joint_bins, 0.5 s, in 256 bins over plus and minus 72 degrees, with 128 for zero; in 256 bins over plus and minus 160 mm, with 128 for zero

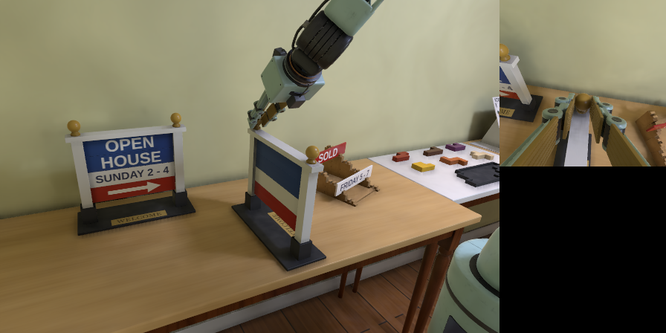R joints 46 11 133 -94 30 -53, 370 -592 311, 2 -74 -68, -100 -3 0, 29. Torso joints 35. Base. Camera 809 239 566, -41 -82 -40, -90 43 4

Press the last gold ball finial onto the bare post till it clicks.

128 129 129 125 128 132 0 128 128 128 128
